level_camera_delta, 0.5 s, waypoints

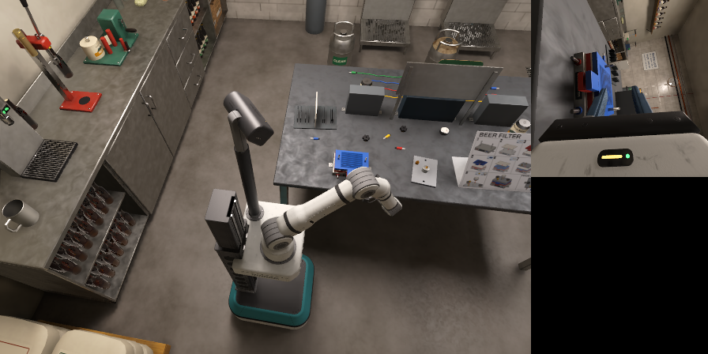R 383 1370 861, -45 9 89, 5 -99 13, 44. Base. Camera 1493, -5 85 53, 100 6 0

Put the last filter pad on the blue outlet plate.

R459445622472564506500 B500500500
